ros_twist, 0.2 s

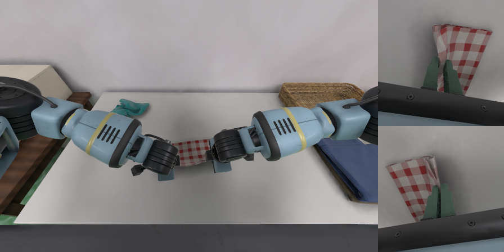R 434 -101 45, 28 2 -96, -95 -11 -28, 3. L 414 79 44, 33 5 -94, 94 10 33, 11. Base. Head 0 50. Camera 192 0 543, 64 0 -77, 0 -100 0

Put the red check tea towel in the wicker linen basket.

right_twist: {linear: {x: 0.017, y: -0.002, z: 0.038}, angular: {x: 0.05, y: -0.06, z: 0.00}}
right_gripper: {position: 0.000}
left_twist: {linear: {x: 0.012, y: -0.002, z: 0.032}, angular: {x: 0.00, y: 0.00, z: 0.00}}
left_gripper: {position: 0.006}
cmd_vel: {linear: {x: 0.000, y: 0.000}, angular: {z: 0.00}}
head: {pan: 0.00, tilt: 0.00}
